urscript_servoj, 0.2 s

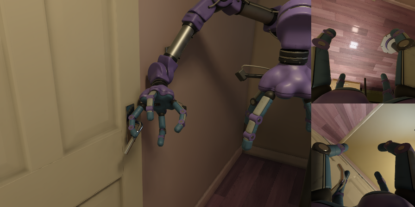R joints -62 146 76 65 48 46, 793 -402 1024, 71 51 -49, 50 13 86, 122, tips 0 -70 179, 70 0 178, 0 71 179, -72 -8 179. L joints 81 -23 24 46 -134 138, 747 -34 1102, 0 0 -100, -40 -92 0, 195, tips 0 110 179, 110 0 179, 0 -110 179, -110 0 179. Camera 1430 135 1404, -72 -61 -33, -64 77 0
servoj([-1.0768, 2.5553, 1.3190, 1.1290, 0.8303, 0.8062]) # right
rq_move(96) # right
set_thumb([0.000, -0.070, 0.179]) # right
set_index([0.070, 0.000, 0.178]) # right
set_middle([0.000, 0.071, 0.179]) # right
set_ring([-0.072, -0.008, 0.179]) # right
servoj([1.4056, -0.4016, 0.4262, 0.7984, -2.3367, 2.4004]) # left
rq_move(0) # left
set_thumb([0.000, 0.110, 0.179]) # left
set_index([0.110, 0.000, 0.179]) # left
set_middle([0.000, -0.110, 0.179]) # left
set_ring([-0.110, 0.000, 0.179]) # left

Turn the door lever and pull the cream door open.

servoj([-1.0947, 2.5523, 1.3636, 1.2903, 0.9094, 0.6536]) # right
set_middle([0.000, 0.070, 0.178]) # right
set_ring([-0.063, -0.026, 0.176]) # right
servoj([1.4067, -0.4017, 0.4243, 0.7977, -2.3352, 2.3998]) # left
